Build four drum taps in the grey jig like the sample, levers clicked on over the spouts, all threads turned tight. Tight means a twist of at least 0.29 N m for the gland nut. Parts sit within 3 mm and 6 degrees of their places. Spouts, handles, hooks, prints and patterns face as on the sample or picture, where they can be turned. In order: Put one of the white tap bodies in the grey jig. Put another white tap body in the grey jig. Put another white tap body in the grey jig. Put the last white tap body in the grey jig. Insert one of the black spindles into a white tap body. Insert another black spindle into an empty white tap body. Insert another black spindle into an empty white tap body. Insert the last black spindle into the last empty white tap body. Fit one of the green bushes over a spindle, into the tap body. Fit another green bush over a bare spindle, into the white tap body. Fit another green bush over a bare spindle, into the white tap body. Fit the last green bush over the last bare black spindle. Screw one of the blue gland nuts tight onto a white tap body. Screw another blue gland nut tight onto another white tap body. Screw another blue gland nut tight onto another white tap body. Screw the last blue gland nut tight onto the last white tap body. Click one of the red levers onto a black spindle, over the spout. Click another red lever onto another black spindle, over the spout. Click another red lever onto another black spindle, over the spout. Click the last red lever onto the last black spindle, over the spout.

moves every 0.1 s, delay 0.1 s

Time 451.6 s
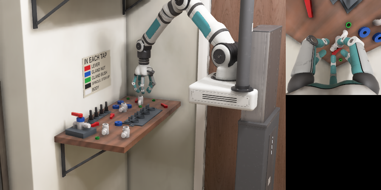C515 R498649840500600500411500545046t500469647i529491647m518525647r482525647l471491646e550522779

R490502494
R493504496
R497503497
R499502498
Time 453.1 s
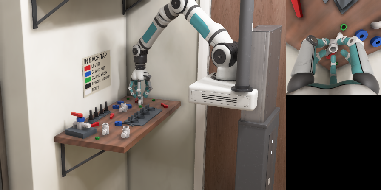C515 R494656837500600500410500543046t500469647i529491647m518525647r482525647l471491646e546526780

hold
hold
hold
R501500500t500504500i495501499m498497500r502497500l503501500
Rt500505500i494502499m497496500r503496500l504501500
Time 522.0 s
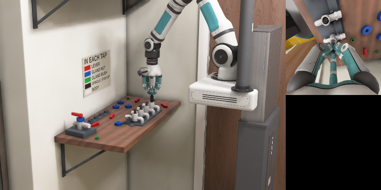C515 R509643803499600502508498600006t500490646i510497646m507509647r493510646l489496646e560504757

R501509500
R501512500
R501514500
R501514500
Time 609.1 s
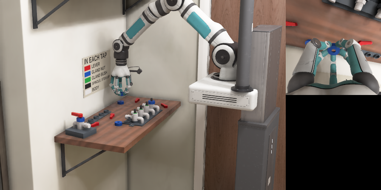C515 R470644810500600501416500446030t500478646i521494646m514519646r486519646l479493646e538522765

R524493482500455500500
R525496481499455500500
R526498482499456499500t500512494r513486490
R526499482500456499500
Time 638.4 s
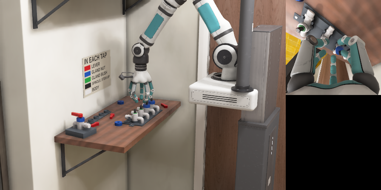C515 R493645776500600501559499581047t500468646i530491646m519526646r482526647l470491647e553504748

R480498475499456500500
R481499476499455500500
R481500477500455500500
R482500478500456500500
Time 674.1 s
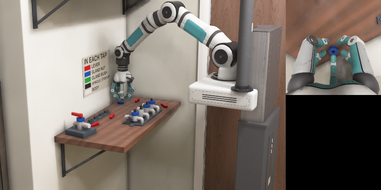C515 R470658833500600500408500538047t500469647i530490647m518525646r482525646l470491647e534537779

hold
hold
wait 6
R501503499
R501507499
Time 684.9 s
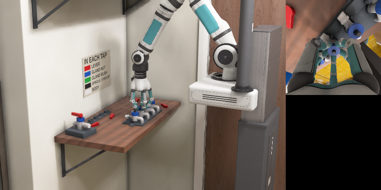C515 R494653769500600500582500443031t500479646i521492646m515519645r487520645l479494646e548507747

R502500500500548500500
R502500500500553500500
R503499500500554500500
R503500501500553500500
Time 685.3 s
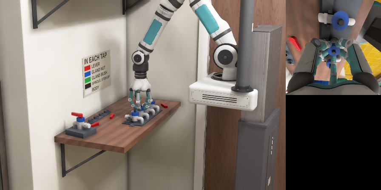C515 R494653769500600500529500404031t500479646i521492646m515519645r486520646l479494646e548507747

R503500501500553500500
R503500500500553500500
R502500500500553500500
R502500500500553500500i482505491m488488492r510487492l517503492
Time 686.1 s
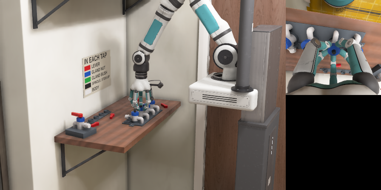C515 R495654769500600500404500473031t500479646i522493646m514520646r486519646l479493646e548507747

R501500500500553500500
R501500500500553500500
R501500500500553501500
R500500500500553501500
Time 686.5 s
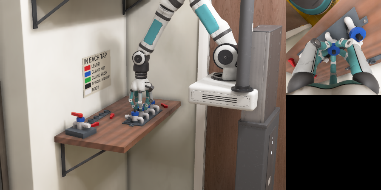C515 R495654768501600500413500549031t500479646i522493646m514520646r486519646l479493646e548507747

R500500500500554501500
R500500500500554500500
R501500501500553500500
R501500501500553501500
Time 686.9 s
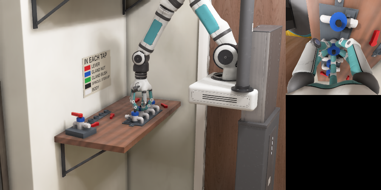C515 R495654768500600500475500597031t500479646i522493646m514520646r486519646l479493646e548507747

R500500501500553501500
R501500501500553500500i482504490m489488492r511488492l516505491
R501500501500554500500
R501500501501554500500
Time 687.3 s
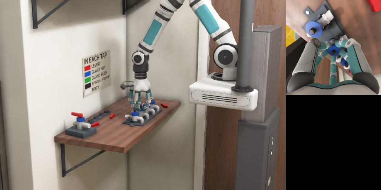C515 R494654768500600500550500586031t500479646i522493646m514520646r486519646l479493646e548507747

R501500502501553500500
R501500502500553501500
R502499502500551501500
R502499501500547500500
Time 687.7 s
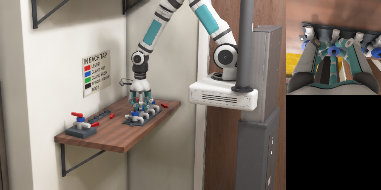C515 R494654768500600500597500524031t500479646i521493646m514520646r486520646l479493646e547507747

R501500501500532500500
hold
hold
R502499500500501500500i484504492m490489493r510489493l515504493
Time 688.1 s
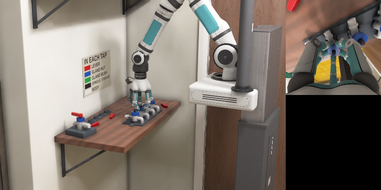C515 R494654769500600500597500478031t500479646i521493646m514520646r486520646l479493646e548507747

R502498500500502500500t500505498i492502497m495495497r505495497l507502497
R502498500t500499500i499500500m500500501r500500501l500500501
R502498500500498500500i501500500m500501500r500501500l499500500
R502498500500489500500t500499500
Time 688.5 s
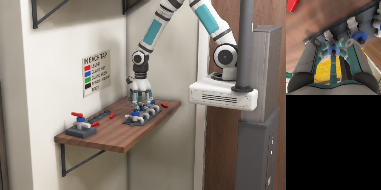C515 R494654769500600500597500476032t500478646i522493647m515521646r485520646l479493647e548507747

R502498500500477500500i500500499m500500499r500500499l500500499
R501499500500463500500t500498499i501499499m501501499r499501499l499499499
R501499501500453500500t500494499i505497499m504504499r497505499l494498499
R501499501500448500500t500493500i506497500m505506500r496505500l492498500
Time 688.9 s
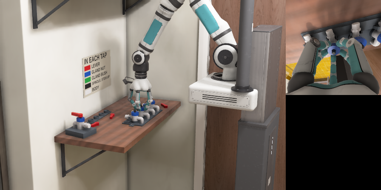C515 R495653768500600500600500509035t500476646i524493646m515522646r484521646l477492646e548507747

R501499501500447500500m503504501r497504501l494498501
R501499500500447500500i502500501m501501501r499501501l497499501
R502499500500447500500m499499501
R502499500500447500500
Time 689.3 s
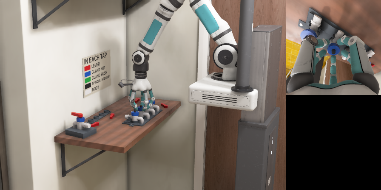C515 R494653769500600501565499576047t500470646i529490646m519526646r481526646l471490647e548507747

R501499501500447500500
R501499501500447500500
R501500500500447500500
R501500500500446499500
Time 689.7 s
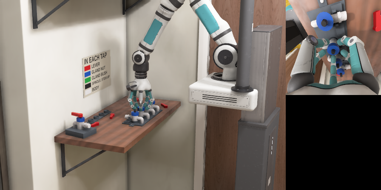C515 R495653769500600501491499600046t500469646i529491647m518525647r481525646l471490647e548507747

R501499500500446499500
R501499501499447500500
R502499501499447500500
R502499500500447500500
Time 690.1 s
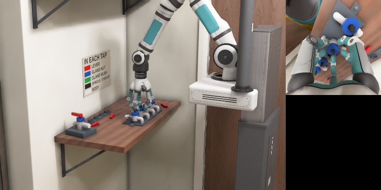C515 R494653769500600500423500563046t500469646i529491647m518525647r481525646l471490647e548507747

R501499500500447500500
R501499500500447500500
R501499501500447500500
R501499500500447500500
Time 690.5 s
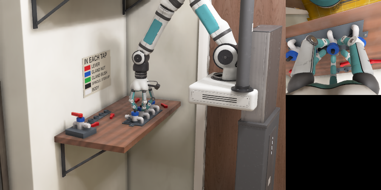C515 R495653769500600500401500489046t500469646i529491647m518525647r481525646l471490647e548507747

R501499500500447500500
R501500500500447500500
R501500501500447500500
R501499501500447500500
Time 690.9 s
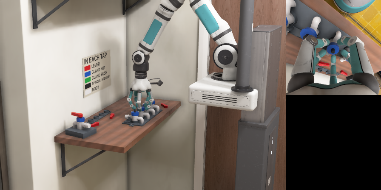C515 R495653769500600500438500422046t500469646i529491647m518525647r481525646l471490647e548507747

R502499500500446500500
R502499500500446500500
R501499500500447500500
R501499500500447500500
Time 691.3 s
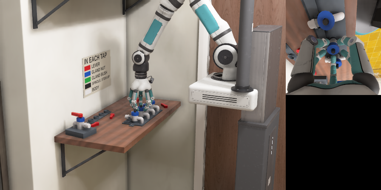C515 R495653769500600500513500401046t500469646i529491647m518525647r481525646l471490647e548507747

R501499500500448500500
R501499501500451500500
R501499501500466500500
R502499501500486500500
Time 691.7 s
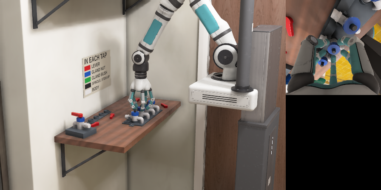C515 R494653769500600500578500437046t500469646i529491647m518525647r481525646l471490647e548507747

R502499500500497500500
hold
Ri499500500m499499500l501500500
R501500501500500501500t500503501i495501500m497497500r502497501l504502500
R501501501500498501500t500504501i495502500m497496500l505502500
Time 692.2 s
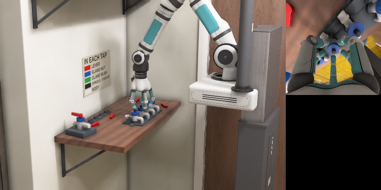C515 R495653768501600501585500448046t500469646i529491647m518525647r481525646l471490647e548507747

R501501500500499500500t500504500i495502500m497496500r503496500l505502500
R501500500500501500500t500506500i494502500m497495500r504495500l505502500
R501499500500504500500t500506500i494502500m497496500r504495500l505502500
R501499501500506500500t500505500i494502500m497495500r503495500l505502500
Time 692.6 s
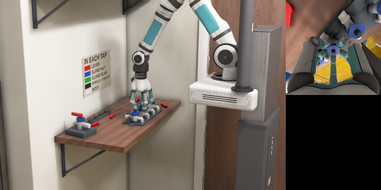C515 R494654769500600501586500449036t500474647i524492647m515521647r484522647l476492647e548507747

R501499501500517500500t500502499i496501498m498498498r502497498l503501498
R502500500500532500500t500506496i489503494m494492495r506491494l510503495
R502500500500543500500t500511494i483506490m490486491r510486491l516505491
R501500500500549501500t500514493i480507489m489484490r512483490l519506490
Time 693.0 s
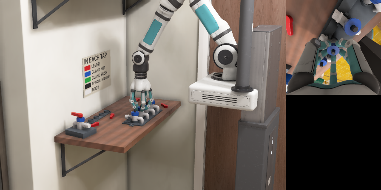C515 R495654769500600501569500428032t500477647i522493647m514519647r486520647l477493647e548507747

R501500500500552501500t500513494i481507489r511484490
R501500501500552500500
R501500501500552500500l518505490
R501499500500552500500
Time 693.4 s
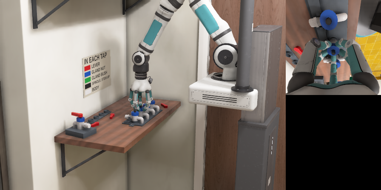C515 R495654769500600501501501400030t500478646i522493647m514518646r487520646l478493646e548507747

R501499500500552501500
R501500501500553501500
R501500501500553500500
R501499501500552500500
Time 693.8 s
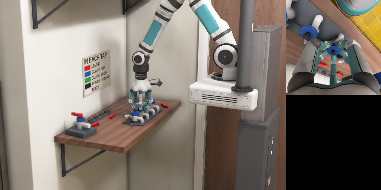C515 R495654769500600501431500428030t500478646i522493647m514518646r487520646l478493646e548507747

R501500500500552501500
R502500500500552501500
R502499501500552500500
R501499501500552500500i481505490m488486491r509483491
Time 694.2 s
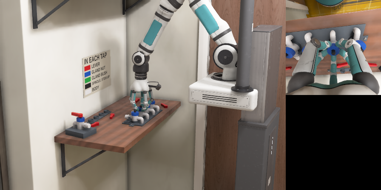C515 R495654768500600500400500497030t500478646i522493647m514518646r487519646l478493646e548507747

R501500501500553500500
R501500500500553501500
R502499500500552501500
R502499500500552500500
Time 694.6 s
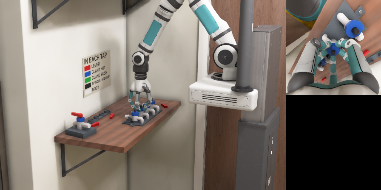C515 R494654769500600500427500569030t500478646i521493647m513518646r486519647l478493646e547507747

R501500501500552500500
R501500501500552500500
R501499501500552500500
R501500500500552500500
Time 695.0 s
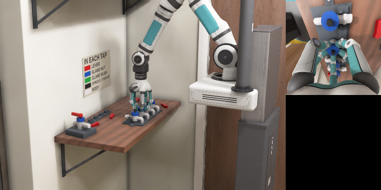C515 R495655769500600500496500600030t500478646i521493647m513518646r486519647l478492646e547507747

R502500500501553501500m490485490r510484490l518507490
R502499500501553501500
R501499500500552500500
R501500501500552500500
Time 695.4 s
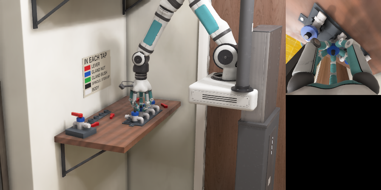C515 R495655768500600501568499574030t500477646i521493647m513518646r486519647l478493646e547507747

R501500501500552500500
R502499500500549501500m489486491
R502500500500544501500
R501500501500533500500
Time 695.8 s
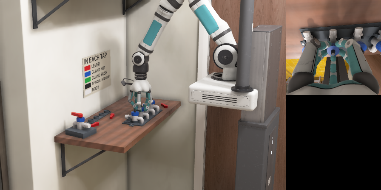C515 R494655769500600500600500507030t500477646i521493647m513518646r486519646l478493646e547507747

R501499501500516500500
R501499500500504500500
hold
hold
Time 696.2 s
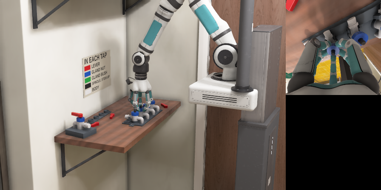C515 R495655769500600500597500477030t500477646i521493647m513518646r486519646l478493646e547507747

R501499500500501500500t500507497i489503495m494492496r505491496l510504496
R501498500t500501500i499500500m499499500r501499500l501500500
R501498501500501500500t500499500i501500500m500501500r500501500l499500500
R502498501500499500500
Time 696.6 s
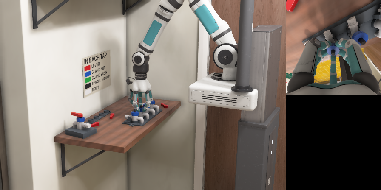C515 R494654768500600500597500477031t500477647i522493647m513519647r486520647l477493647e547507747

R502498500500489500500t500499499i500500499m500500499r500500499l500500499
R501498500500477500500i501500499m500500499r499500499l499500499
R501498500500463500500t500496499i504499499m503503499r497503499l496499499
R501499501500453500500t500494500i507497500m505506500r496505500l493498500
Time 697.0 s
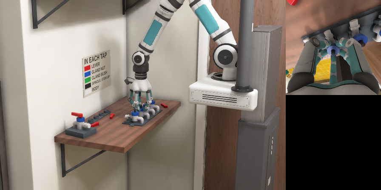C515 R495654768500600501600500493034t500475646i524493647m514520646r485521647l476492647e548507747

R501499501500448500500i506498500r497504500l495498500
R501499501500447500500i503499500m502503500
R501499500500447500500m500501500
R502499500500447500500
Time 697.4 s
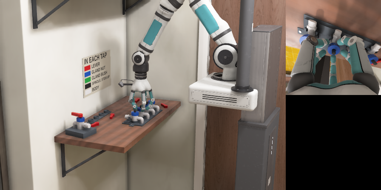C515 R494654769500600501578499562046t500469646i530490647m518525646r482525646l470490646e548507747

R502499500499447500500l501500500
R501499501499447499500
R501500501500446500500
R501500500500446500500
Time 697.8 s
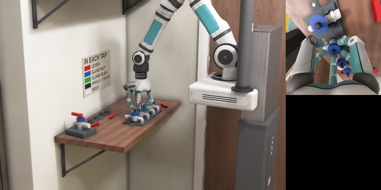C515 R495654769500600500511500599046t500469646i529490647m518525646r482525646l471490646e548507747

R501499500500447500500
R501499500500447500500
R501499500500447500500
R501499500500447500500
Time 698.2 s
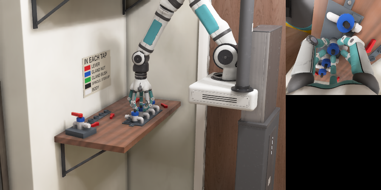C515 R495654769500600500436500577046t500469646i529490647m518525646r482525646l471490646e548507747

R501499501500447500500
R502499501500447500500
R502499500500447500500
R501499500500447499500
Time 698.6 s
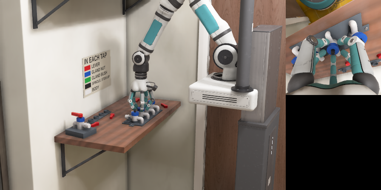C515 R495654769500600500400500509046t500469646i529490647m518525646r482525646l471490646e548507747

R501499500500447499500
R501499501500447500500
R501499501500447500500
R501499500500446500500
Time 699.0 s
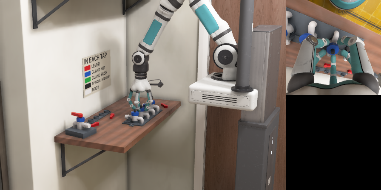C515 R495654769500600500424500436046t500469646i529490647m518525646r482525646l471490646e548507747

R501500500500446500500
R502500500500447500500
R502499501500447500500
R501499501500447500500
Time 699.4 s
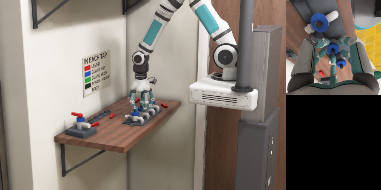C515 R495654769500600501493501400046t500469646i529490647m518525646r482525646l471490646e548507747

R501499500500447500500
R501499500500448500500
R501499500500451500500
R501499501500466500500
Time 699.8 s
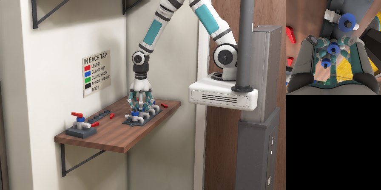C515 R495654769500600501565500424046t500469646i529490647m518525646r482525646l471490646e548507747

R501499500500485500500
hold
hold
R502500501500500500500
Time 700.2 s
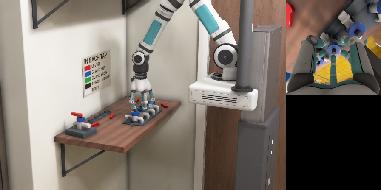C515 R494654768500600501586500448046t500469646i529490647m518525646r482525646l471490646e548507747

R502501501500499500500t500504500i496501500m498497500r502497500l503501500
Rt500505500i495501500r503497500l504502500
R501499500500502500500m498496500r503497500l504502500
R501499500500504500500t500505500i495502500m498496500r503496500l504502500
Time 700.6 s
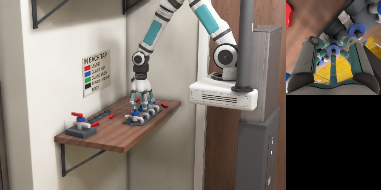C515 R495654769500600501586500449040t500473647i526491647m517523646r484523646l474491646e547507747

R501499500500508500500t500505500i495502500m498497500l504501500
R501499501500522501500t500505500i495502500m497497500r502496500l504501500
R501499501500536501500t500499500i499500500m497497500r501498500l505501500
R501500500500545500500t500502499i496501498m498498499r502497499l503501499
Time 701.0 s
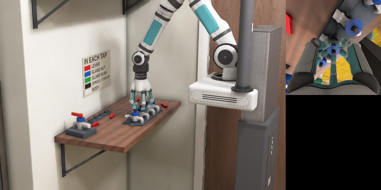C515 R495654769500600501571501430033t500477647i523492647m515521647r485521647l477493647e548507747

R501501500500550500500t500505497i492503496m496494497r504493496l507502496
R501501500500552501500
R502501501500552501500l506502497
R501500501500553500500
